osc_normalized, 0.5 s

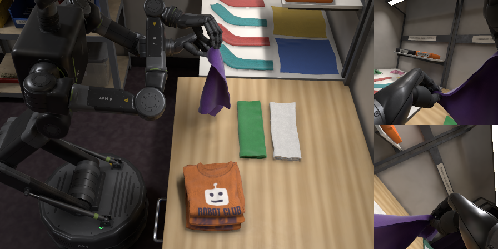R 560 -37 1179, 56 -46 -69, 81 10 59, 0, tips 14 36 125, 21 51 126, 2 52 126, -13 47 122, -28 49 109. L 545 89 1043, 84 -29 -46, -51 -71 -48, 0, tips 16 -39 125, 21 -50 126, 3 -46 125, -13 -47 122, -28 -49 109. Base. Camera 514 -1153 2009, -3 68 -74, 100 4 0

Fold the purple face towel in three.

[-0.059, -0.132, -0.060, 0.185, 0.072, 0.173, 1.00, 0.000, 0.000, 0.000, 0.000, 0.000, 0.000, 0.000, 0.000, 0.000, 0.000, 0.000, 0.000, 0.000, 0.000, 0.000, -0.039, 0.044, 0.147, 0.361, 0.129, -0.258, 0.99, 0.000, 0.000, 0.000, 0.000, 0.000, 0.000, 0.000, 0.000, 0.000, 0.000, 0.000, 0.000, 0.000, 0.000, 0.000, 0.000, 0.000, 0.000]
